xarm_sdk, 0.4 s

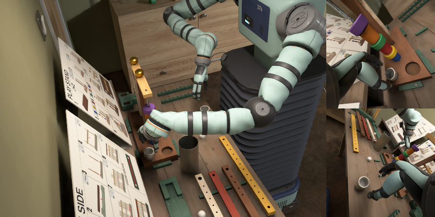R 302 7 106, -4 6 -100, 74 67 1, 60, tips 13 3 105, 18 76 105, 3 75 105. L 578 197 98, 2 -1 -100, -35 94 -1, 51, tips 12 -7 105, 18 -71 105, 4 -71 105. Base. Camera 691 941 882, -18 -75 -64, -95 30 -9
right.set_servo_cartesian([301.6, 7.0, 105.7, 179.2, -4.0, 132.2])
right.set_gripper_position(633)
right.move_thumb(12.8, 3.0, 104.5)
right.move_index(17.6, 75.9, 105.3)
right.move_middle(3.0, 75.3, 105.3)
left.set_servo_cartesian([578.3, 197.1, 98.2, -179.3, 0.7, -159.6])
left.set_gripper_position(538)
left.move_thumb(12.2, -7.3, 104.6)
left.move_index(17.9, -70.8, 105.4)
left.move_middle(3.5, -70.8, 105.3)
base.move(0.0, 0.0, 0.0)

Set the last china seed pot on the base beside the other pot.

right.set_servo_cartesian([295.2, 32.0, 67.6, 179.7, -0.2, 133.6])
right.set_gripper_position(629)
right.move_thumb(12.8, 3.7, 104.5)
right.move_index(17.6, 75.3, 105.3)
right.move_middle(3.0, 75.1, 105.3)
left.set_servo_cartesian([530.8, 254.6, 152.8, -176.1, -1.4, -152.6])
left.set_gripper_position(543)
left.move_thumb(12.3, -7.3, 104.6)
left.move_index(17.9, -70.7, 105.4)
left.move_middle(3.6, -70.6, 105.3)
base.move(0.1, -0.1, 0.0)
